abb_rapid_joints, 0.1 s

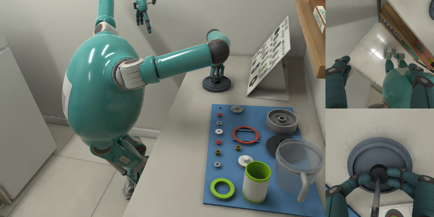R joints 115 49 -90 91 96 -83 31, 535 -109 32, 3 -11 -99, 82 57 -4, 31, tips 0 -26 130, 12 22 131, -12 23 130. L joints 153 95 -85 131 -45 102 -19, 287 237 277, 0 0 -100, 0 -100 0, 126, tips 0 75 145, 12 -74 147, -12 -74 147. Torso joints 416. Base. Camera -142 -1112 767, 27 75 -60, 91 -40 -9
T_ROB_R: MoveAbsJ [115.1,49.1,-89.7,91.1,95.6,-82.7,31.1], vmax, fine, tool0;
T_ROB_R: g_MoveTo 31.1;
T_ROB_R: Set_thumb [0.0,-26.0,130.5];
T_ROB_R: Set_index [11.5,21.9,130.6];
T_ROB_R: Set_middle [-11.5,22.5,130.5];
T_ROB_L: MoveAbsJ [152.8,95.2,-84.9,130.7,-44.8,101.7,-18.8], vmax, fine, tool0;
T_ROB_L: g_MoveTo 126.1;
T_ROB_L: Set_thumb [0.0,75.1,145.4];
T_ROB_L: Set_index [11.5,-74.0,146.6];
T_ROB_L: Set_middle [-11.5,-74.1,146.5];
Set_torso [415.8];
Set_base [0.0,0.0,0.0];

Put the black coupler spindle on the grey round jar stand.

T_ROB_R: MoveAbsJ [115.0,48.9,-89.7,91.2,95.5,-82.6,31.2], vmax, fine, tool0;
T_ROB_R: g_MoveTo 16.2;
T_ROB_R: Set_thumb [0.0,-12.3,123.2];
T_ROB_R: Set_index [11.5,11.8,126.4];
T_ROB_R: Set_middle [-11.5,10.8,125.7];
T_ROB_L: MoveAbsJ [152.8,95.3,-84.9,130.7,-44.8,101.7,-18.9], vmax, fine, tool0;
Set_base [-0.2,-0.1,0.0];
